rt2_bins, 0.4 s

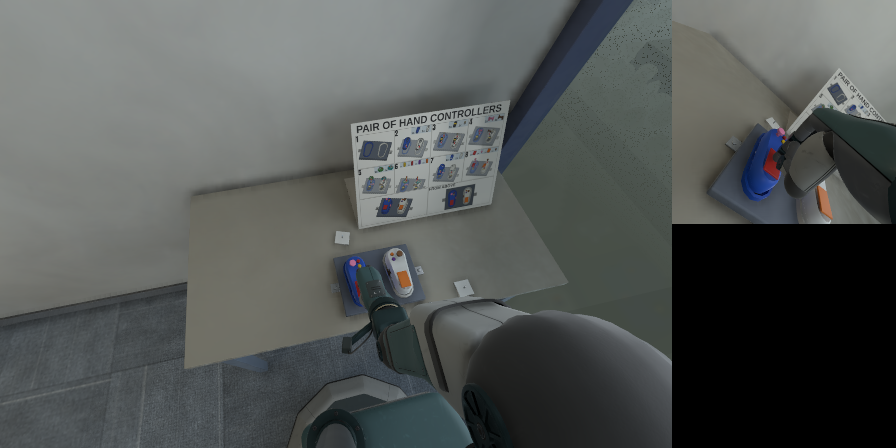R 66 443 67, 1 26 -96, 5 96 26, 0, tips 21 44 80, 18 48 125, 6 44 74. Base. Head 77 60. Camera -46 237 764, 11 48 -87, 98 -22 0

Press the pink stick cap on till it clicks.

0 129 126 146 124 127 128 255 128 128 128 128 126 128 128 128 128 128 128 128 128 128
